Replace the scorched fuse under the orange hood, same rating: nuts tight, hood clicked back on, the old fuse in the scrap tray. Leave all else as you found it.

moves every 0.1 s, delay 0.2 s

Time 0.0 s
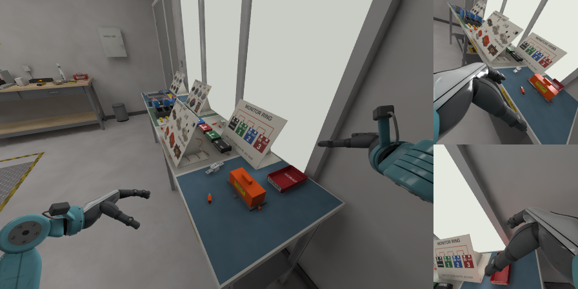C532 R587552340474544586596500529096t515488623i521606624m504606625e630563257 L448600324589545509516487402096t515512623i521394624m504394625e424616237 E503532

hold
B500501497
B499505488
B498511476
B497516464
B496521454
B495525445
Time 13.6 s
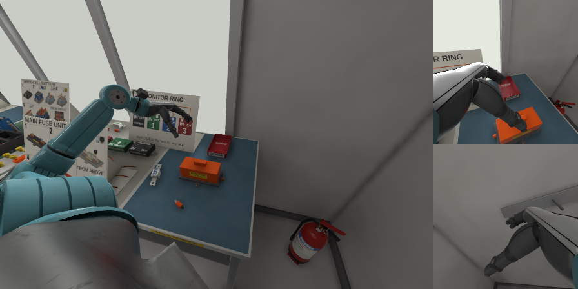C538 R640549260536544582591500459096t515488623i521606624m504606625e618560169 L473573375565574483475500403096t515512623i521394624m504394625e400571305 E544538

hold
L501503500t500498500i500501500m500501500
L502510500t500493502i500505501m500503500
L503520499t500497501i500503501
L504530499t500501500i500499500m500501500
L505538499i500498500
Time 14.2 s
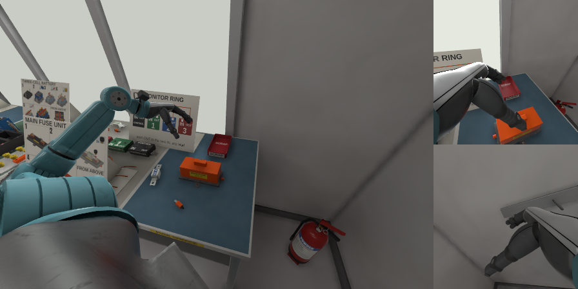C538 R640550260536544582591500459096t515488623i521606624m504606625e618560169 L473575375565574484475500403096t515510624i521396625m504395625e400572304 E544538

L506545498
L506548498e502512489
L506545498
L505538499
L504528499
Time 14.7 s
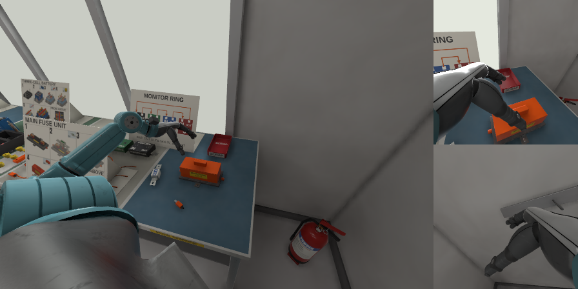C538 R640550260536544582591500459096t515488623i521606624m504606625e618560169 L476593375565574483475500403096t515510624i521396625m504396625e401578299 E544538

L502519499
L501509500
hold
L500500500
hold
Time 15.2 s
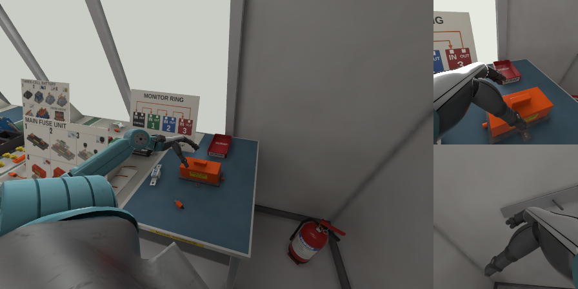C538 R640550260536544582591500459096t515488623i521606624m504606625e618560169 L478609374565574484475500403096t515510624i521396625m504396625e403582297 E544538

Lt500499500i500503500m500502500
L503505499t500496501i500506501m500505500
L507512499t500494501i500506500
L510519499t500496501i500502500m500501500
L512523498t500491502i500504501m500502501
L512521497t499500500i500501500m500501500
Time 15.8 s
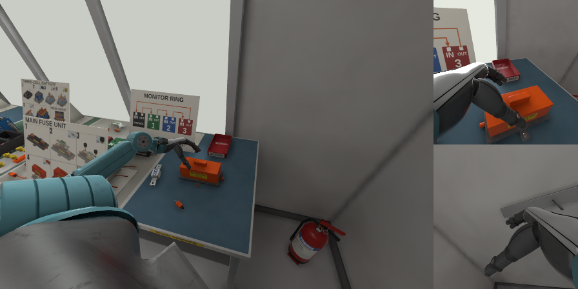C538 R640550260536544582591500459096t515488623i521606624m504606625e618560169 L480612374565574484475500403090t515506625i521403625m504400625e403583297 E544538

L510518497t500496501i500504501m500502500
L509515498t500487501i500510501m500505500
L508513498t501475501i500516501m500508500
L505508499t501477500i500515500m500508500
L502504500t500510498i500490499m500497500
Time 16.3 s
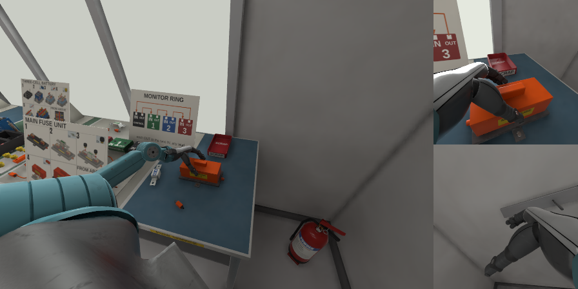C538 R640550260536544582591500459096t515488623i521606624m504606625e618560169 L485622373565574483475500403080t515500626i521407626m504402626e407587297 E544538

Lt500513497i500488498
Lt499515497i500487498
Lt500507499i500495499
Lt500496500i500504500m500504500
Lt500487501i500512501m500510500
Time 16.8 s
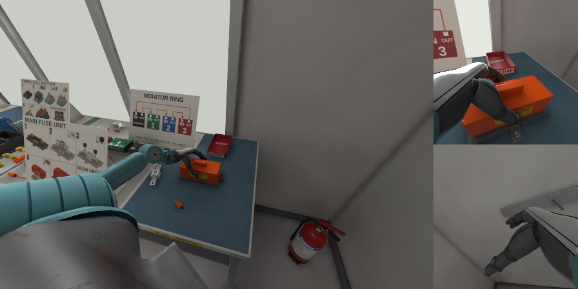C538 R640550260536544582591500459096t515488623i521606624m504606625e618560169 L486624372565574484475500403086t515504624i521402625m504403626e407588297 E544538

Lt500487500i500513500m500511499
Lt500488500i500512500m500511500
Lt500499500i500499500m500500499
Lt501486500i500506501m500503500
Lt502471497i499516499m500508499
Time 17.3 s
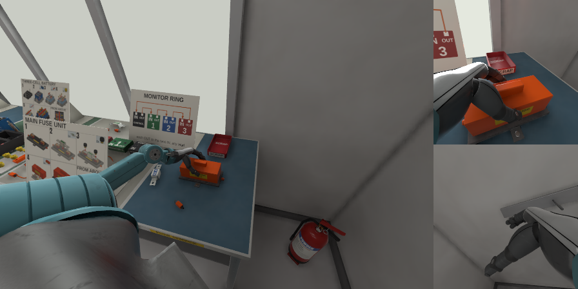C538 R640550260536544582591500459096t515488623i521606624m504606625e618560169 L486624372565574484475500403067t515495624i521413625m504413625e407588297 E544538

Lt502460493i499524497m500513498
L500498501t502462493
L500495501t503459491i499526496m500516497
L500491501
L500486501i500526496
L499481500500501500500
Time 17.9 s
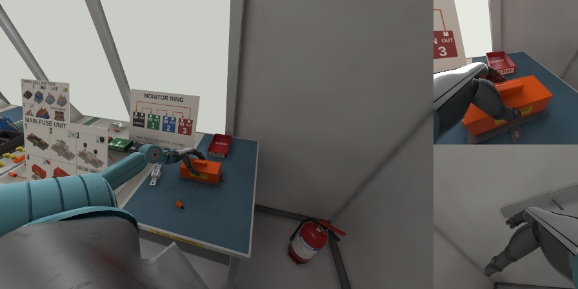C538 R640550260536544582591500459096t515488623i521606624m504606625e618560169 L486624372565575483475500403064t514492625i521414626m504413625e407588297 E544538

L499476499
L500473500t503461492i500525497m501515498
L500475500t503463493i499524497m501514498
L500482500t503464493i499523497
L500491500t503465493i499522497
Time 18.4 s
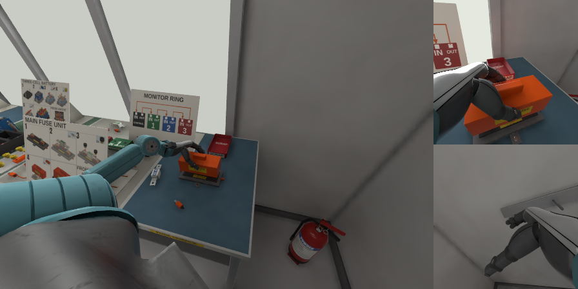C538 R640550260536544582591500459096t515488623i521606624m504606625e618560169 L486614372565574483475500403063t515492625i521414626m504413625e405584299 E544538

hold
Lt503466494m500513498
hold
L500499499t502467495i500520498
L503498493500501500500
L507498485500502500500t502468495e496498496
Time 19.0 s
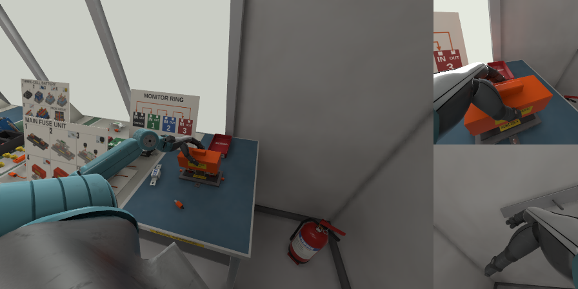C538 R640550260536544582591500459096t515488623i521606624m504606625e618560169 L486608372565574483475500403064t515493625i521414626m504413625e405583300 E544538

L513499474500505500500
L518499463500507500500t503466494
L521499455499508500500t503462493i499523497m500514498
L523500451499509500500t503462492i499524497
L523503451500510500500
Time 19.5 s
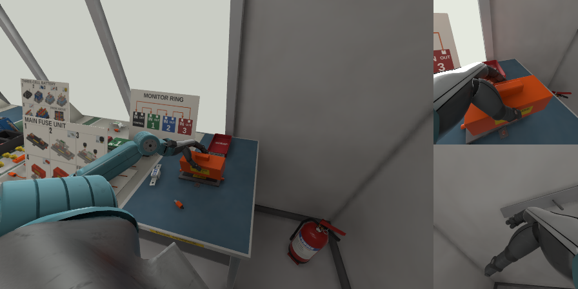C538 R640549260536544582591500459096t515488623i521606624m504606625e618560169 L490607364564574480470500405064t515493625i521414626m504413625e403583296 E544538

L523508452500509500500
L519519460500507500500t503463493i500523497
L514531471500506500500t503465493i500522497
L509535482
L505531488499502500500t503467494i499521497m500513498
